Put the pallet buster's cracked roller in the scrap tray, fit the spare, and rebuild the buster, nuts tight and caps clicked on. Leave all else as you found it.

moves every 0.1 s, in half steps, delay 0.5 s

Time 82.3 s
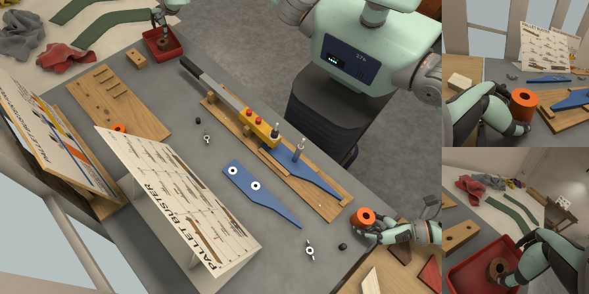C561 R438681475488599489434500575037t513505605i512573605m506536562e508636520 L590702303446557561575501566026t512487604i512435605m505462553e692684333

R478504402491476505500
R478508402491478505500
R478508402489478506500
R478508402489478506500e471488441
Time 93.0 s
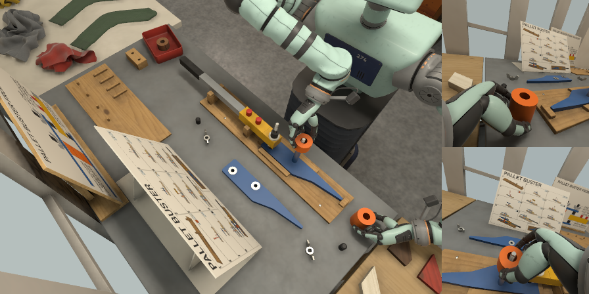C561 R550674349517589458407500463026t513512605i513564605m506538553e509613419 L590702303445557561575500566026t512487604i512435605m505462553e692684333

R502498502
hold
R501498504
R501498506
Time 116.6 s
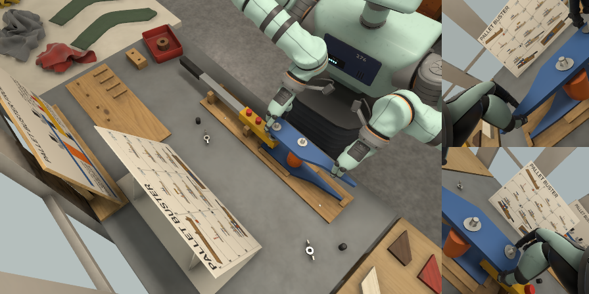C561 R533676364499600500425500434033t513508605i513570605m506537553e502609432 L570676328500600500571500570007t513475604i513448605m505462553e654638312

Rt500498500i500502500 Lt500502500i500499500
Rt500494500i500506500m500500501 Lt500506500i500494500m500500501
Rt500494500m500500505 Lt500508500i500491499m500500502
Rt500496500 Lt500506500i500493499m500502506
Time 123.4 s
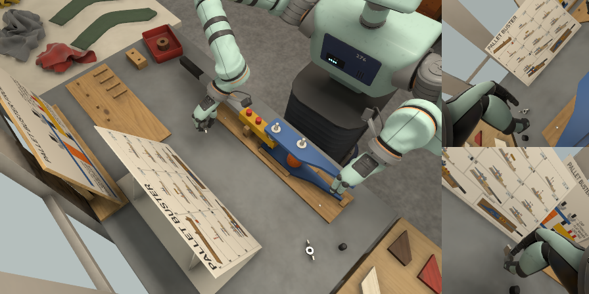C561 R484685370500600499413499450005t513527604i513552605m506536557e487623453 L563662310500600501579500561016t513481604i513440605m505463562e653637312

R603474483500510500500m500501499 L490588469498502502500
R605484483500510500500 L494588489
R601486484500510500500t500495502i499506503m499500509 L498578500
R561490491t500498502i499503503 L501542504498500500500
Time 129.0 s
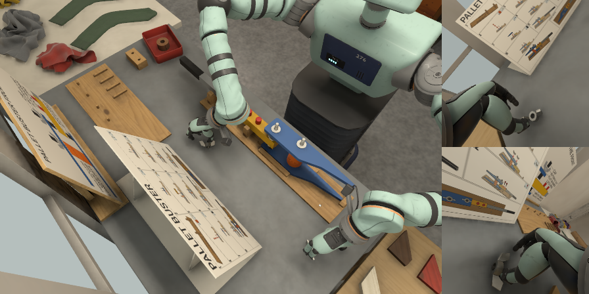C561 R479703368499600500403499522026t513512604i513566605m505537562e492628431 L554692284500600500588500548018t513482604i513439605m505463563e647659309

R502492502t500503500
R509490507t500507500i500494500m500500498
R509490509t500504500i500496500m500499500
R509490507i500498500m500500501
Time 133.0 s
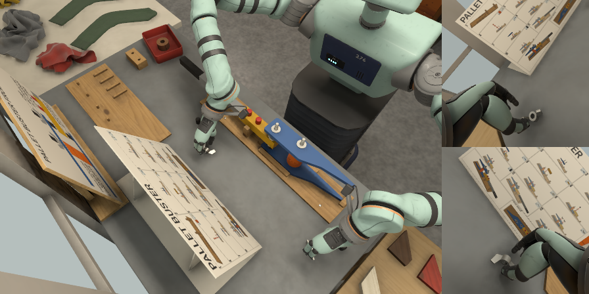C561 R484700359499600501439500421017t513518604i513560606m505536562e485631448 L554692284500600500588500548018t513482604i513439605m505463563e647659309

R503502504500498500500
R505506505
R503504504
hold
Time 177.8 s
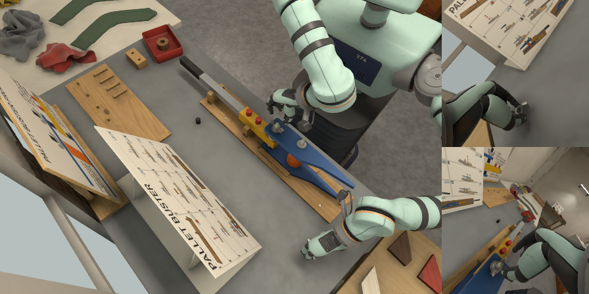C561 R531660362499600500428500569021t513516604i512562605m505536562e530599417 L553696284499600500588500548005t513472604i513446605m505463559e646660309

R419508542500466500500t499500500i499500500 L497432581500506500500
R417508542500466500500t500499500i500501500 L496456598500508500500
R417510540500466502500 L495476606500508500500t501492498m500499498
R421514538500466502500i500500501 L495486608502508500500
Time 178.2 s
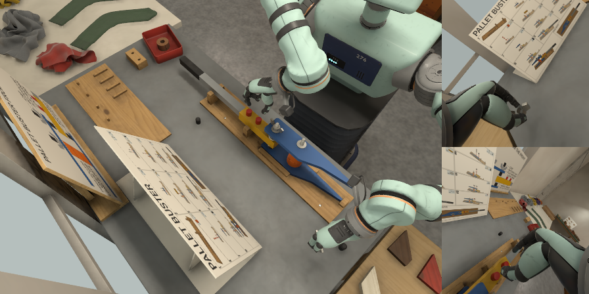C561 R517660368500600499415500553018t513518604i513562605m505536562e520597426 L553677285500600500588500547005t513472604i513446605m505463556e644652309

R428520534500466500500t500500501i500499500 L495488610502508498500
R439530529500470500500t500505499i500495499 L495488610502506500500
R451544523500476500500t500501500i500499500 L495488610502506500500
R464564519500486500500 L495490608502508500500
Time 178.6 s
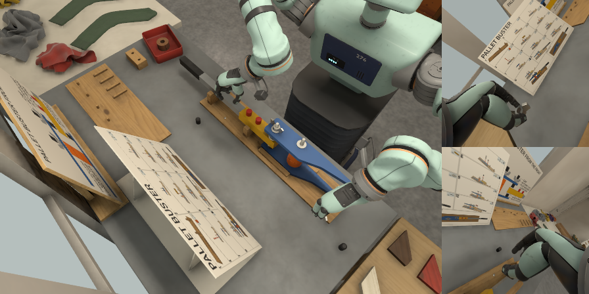C561 R496663378500600500403500525016t513520604i513560605m505536562e505599446 L552662304500600499590501543005t513472604i513446605m506463554e643643310

R474580514 L496492600502508500500
R487582506 L497504577502506500500
R498576502t500499500 L499518551
R502554502 L502524526502502500500
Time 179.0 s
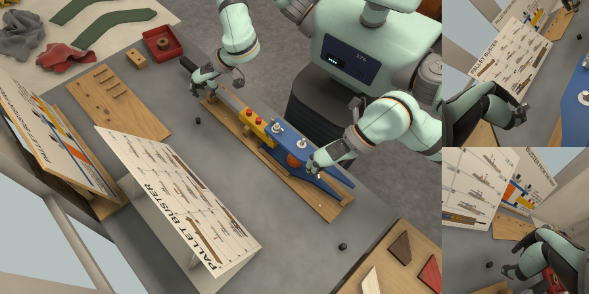C561 R482668384501600500400501504015t513520605i513559605m505536562e498603456 L551660325500600499592501539005t513472604i513446605m506462553e640639310

R502530502 L503524510
R504512501 L503512504
hold
L502498502
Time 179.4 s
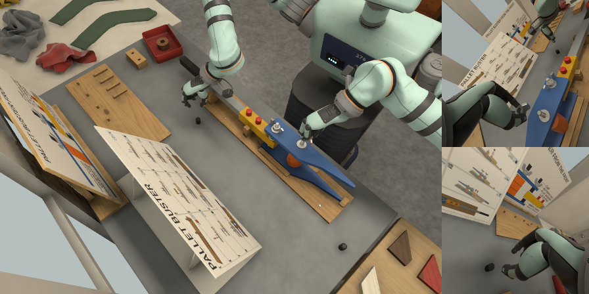C561 R476687387501600500400501497015t513520604i513560606m505536562e492613455 L550660347500600499594500535005t513472604i513446605m506462553e631633312

hold
hold
hold
hold
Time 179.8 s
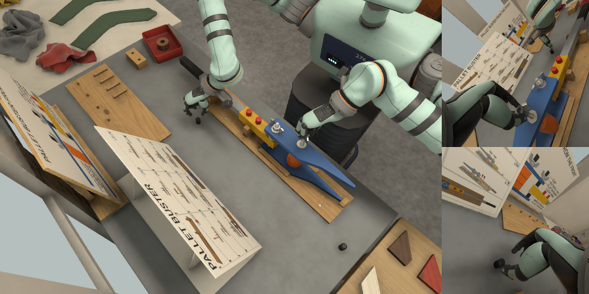C561 R476694387501600500400501498016t513520604i513560606m505536562e491615454 L550664349500600500594500534005t513472604i513446605m506462553e631635312

R502496500 L504498499
hold
L502496502t502492498
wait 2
L500502502
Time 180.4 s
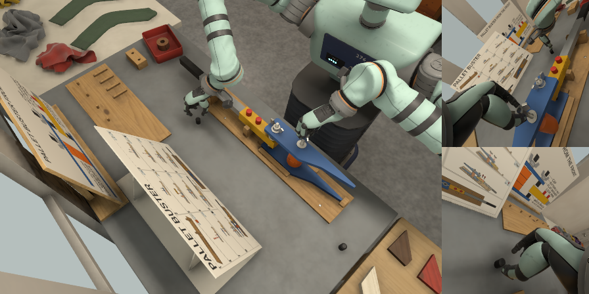C561 R476694387501600500400501497016t513520604i513560606m505536562e491615454 L550664349500600500594500534005t513472604i513446605m506462553e631635312

L500508502
L500508502
L500506502
L502506502
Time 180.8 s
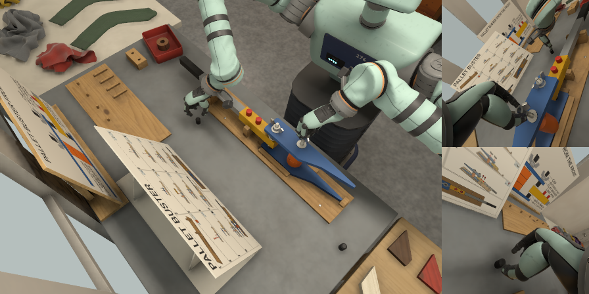C561 R476694387501600500400501497016t513520604i513560606m505536562e491615454 L551664348500600500594500534005t514472604i513446605m506462553e631635312

L502506502
L502504502
L502502502
L500500502
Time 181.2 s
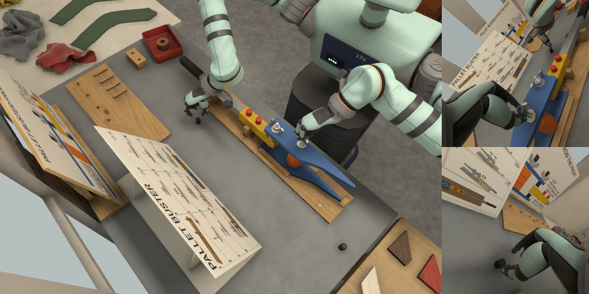C561 R476694387501600500400501497016t513520604i513560606m505536562e491615454 L550666348500600500594500534005t514472604i513446605m506462553e631636311

hold
hold
hold
hold
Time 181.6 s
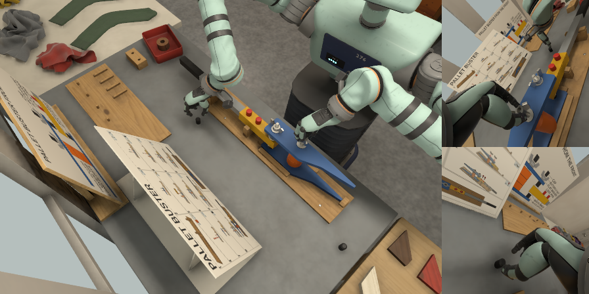C561 R476694387501600500400501497016t513520604i513560606m505536562e491615454 L550668349500600500594500534005t514472604i513446605m506462553e631637311

hold
L502502502
L502508502
L502512502
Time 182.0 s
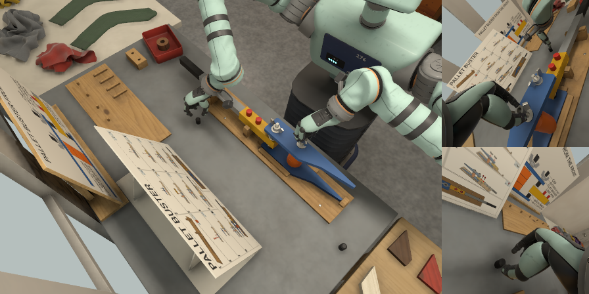C561 R476694387501600500400501497016t513520604i513560606m505536562e491615454 L550668349500600500594500534005t514472604i513446605m506462553e631637311

L502510502
L502506502
hold
hold
L500498502t500494498i500506498
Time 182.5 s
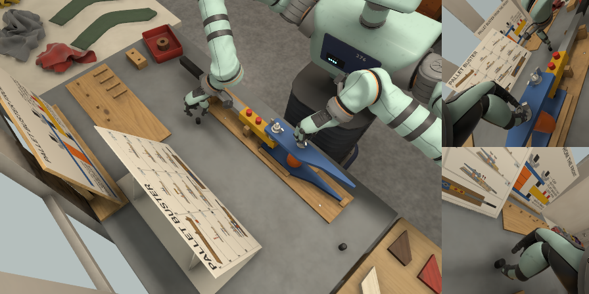C561 R476694387501600500400501497016t513520604i513560606m505536562e491615454 L550670348500600500594500534005t514472604i513446605m506462553e631638311

Lt500498499i500502499
Lt500501500i500499500
Li500498500
L502498502t500502500i500498500
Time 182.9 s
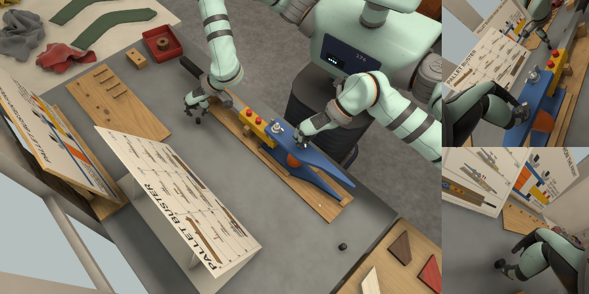C561 R476694387501600500400501497016t513520604i513560606m505536562e491615454 L550672348500600500594500534006t513473604i513446605m506462553e631639311

Lt500502500i500497500
Lt500507500i500494500m500500501
Lt500510500i500492500m500501505
Li500495500m500502506
Lm500501506
Lm500500505
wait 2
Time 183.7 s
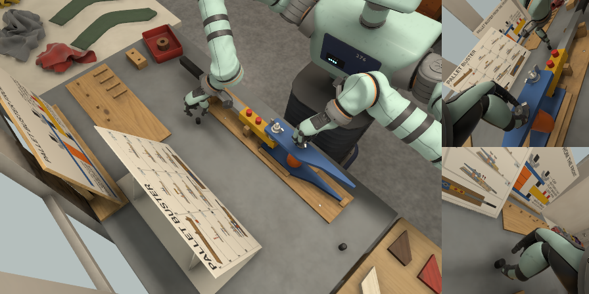C561 R476694387501600500400501497016t513520604i513560606m505536562e491615454 L550672348500600500594500534012t513476604i513442605m506462553e631639311

hold
hold
hold
hold
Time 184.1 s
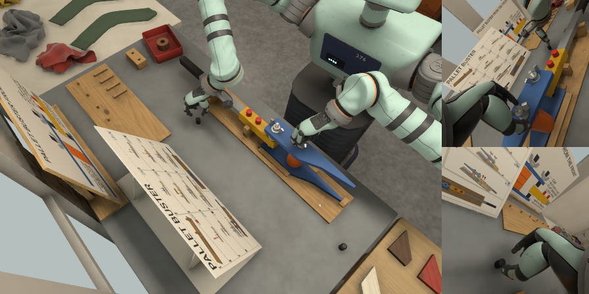C561 R476694387501600500400501497016t513520604i513560606m505536562e491615454 L550672348500600500594500534021t513484604i513437605m506464560e631639311

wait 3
L502486502t500502500i500498500
L502476502t500503500i500497500
L507470503t500504500i500496500
L514468500
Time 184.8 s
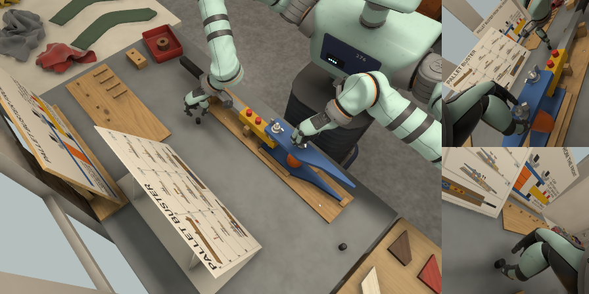C561 R476694387501600500400501497016t513520604i513560606m505536562e491615454 L550672348500600500594500534022t513484604i513437605m506464562e631639311

L534478497t500504500i500496500
L550490497i500498500
L546504497t500503500i500497500
L532516497
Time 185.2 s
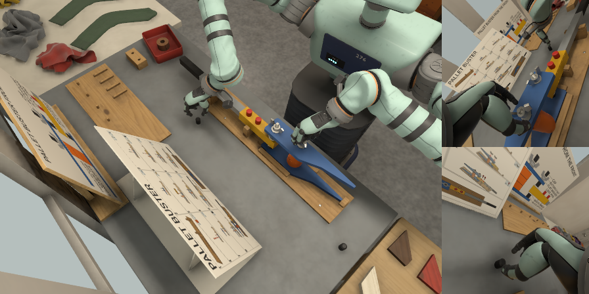C561 R476694387501600500400501497016t513520604i513560606m505536562e491615454 L550670348500600500594500534024t513486604i513435605m506464562e631638311

L516522500
L502520500
L491510495500498500500
L483502492500494500500
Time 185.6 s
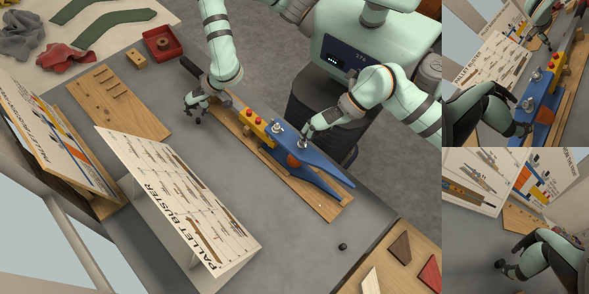C561 R476694387501600500400501497016t513520604i513560606m505536562e491615454 L557665348500600500594500534030t513490604i513431605m506464562e638635311

L466500501500490500500
L453498513500490500500
L461498536498488500500i500497501e430492508
L481498553498488500500
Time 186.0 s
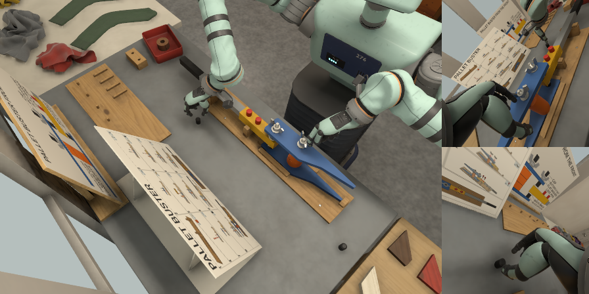C561 R476694387501600500400501497016t513520604i513560606m505536562e491615454 L561670347500600500594500534032t513491604i513429605m506464562e642637311

L510498557500488500500
L535496548500488500500i501501500
L550496523500488500500i502503500
L552496497500488500500
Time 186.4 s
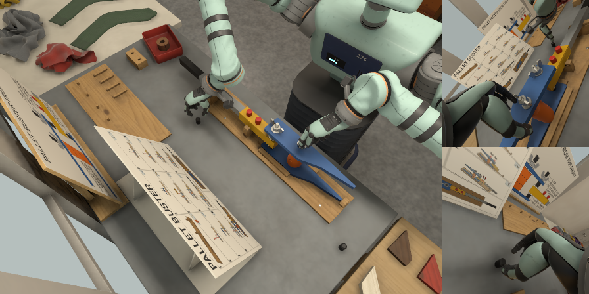C561 R476694387501600500400501497016t513520604i513560606m505536562e491615454 L554671347500600501592500540032t513491604i512431605m506464562e634637311

R502496500 L540498470500488500500i501506500
L520498453500488498500
L489498451500488498500i499504500
L466498462500488500500
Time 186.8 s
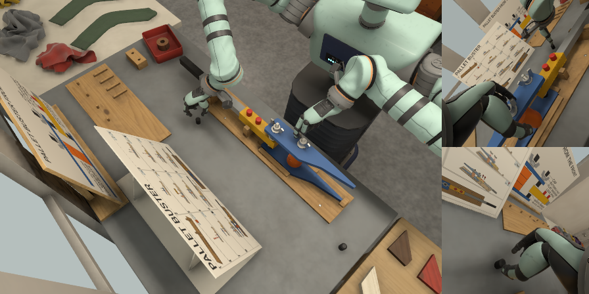C561 R476694387501600500400501497016t513520604i513560606m505536562e491615454 L556671358500600500587500550035t513492604i512425605m506464562e628629314

L452500487500488500500i498498499
L445498512500488500500i498496499
L459498540498488500500i499495500
L480498557498488500500i500495500
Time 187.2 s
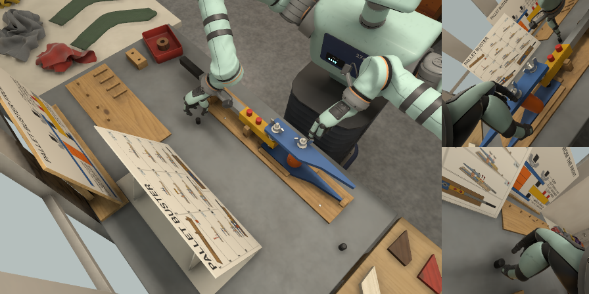C561 R476694387501600500400501497016t513520604i513560606m505536562e491615454 L562671353500600500583500556032t513492604i515431606m506464562e635629313

L508496557500488502500e461470524
L535496546500488502500e488472516
L549496521500488500500i502503501e513480504
L552496497500488500500i501505501
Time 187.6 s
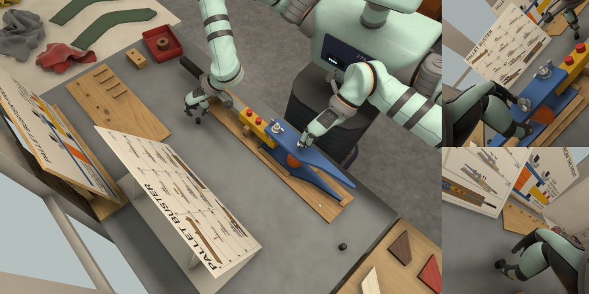C561 R476694386501600500400501497016t513520604i513560606m505536562e491615454 L552671350501600500576499565031t513492604i512432605m506464562e623627315

L538498470500488500500i501506501
L520498453500488498500i500505500
L491500451502488498500i499502500
L466500460500486500500
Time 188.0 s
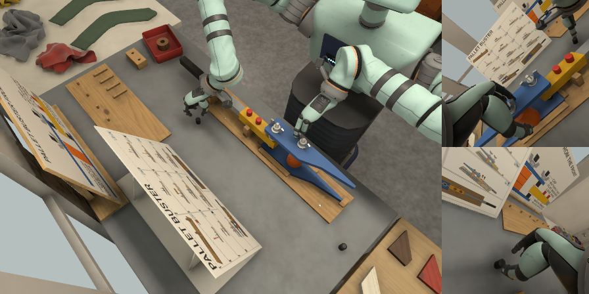C561 R476694387501600500400501497016t513520604i513560606m505536562e491615454 L553671359500600500570500571035t513492604i512425605m506464562e618621319

L449500485500486500500
L445498512500488500500i499496499
L459496538498488500500i500496499
L480496555498488502500i500497500
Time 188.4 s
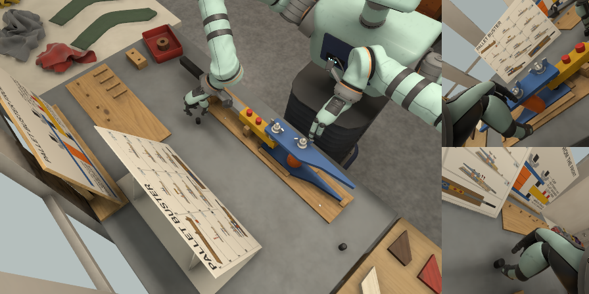C561 R476694387501600500400501497016t513520604i513560606m505536562e491615454 L561671354500600499564500577031t513492604i514432606m506464562e626620318

L508496555500488502500i501499500
L533496546500490500500e487474522
L548496522500490500500i501504500
L552498495500488500500
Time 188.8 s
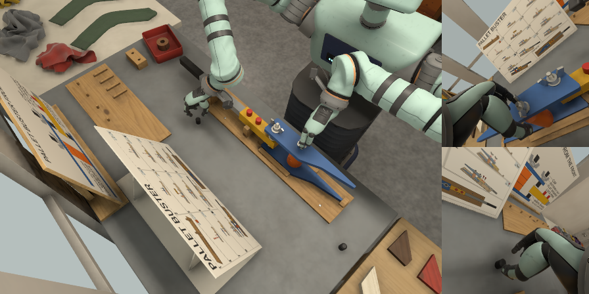C561 R476694386501600500400501497016t513520604i513560606m505536562e491615454 L550672351501600500554499584032t513492604i512431605m506464562e616619322

L540498468500486500500i500505500
L520498453500486500500i499504500
L491500451500488500500
L466500458500488498500i499498501
